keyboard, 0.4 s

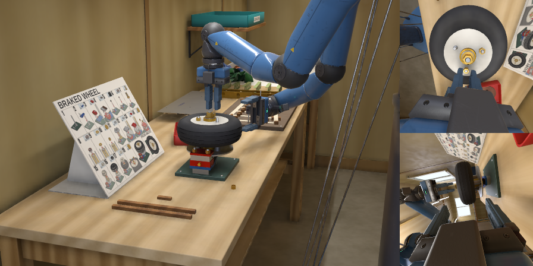R 157 426 1705, -59 0 -80, 0 100 0, 88. L 41 358 1567, 0 100 0, -91 0 42, 18. Camera 556, 0 28 96, 100 1 0

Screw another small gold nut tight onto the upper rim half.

L> f12 q30
